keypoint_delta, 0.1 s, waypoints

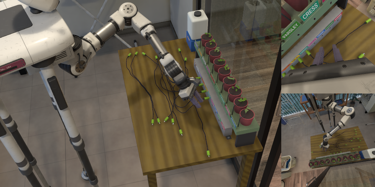R 165 1236 1103, 52 82 -23, -40 -1 -92, 29. Base. Camera 1335, -7 72 69, 100 10 0

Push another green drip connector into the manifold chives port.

R508501467493500466473500478 B501500500
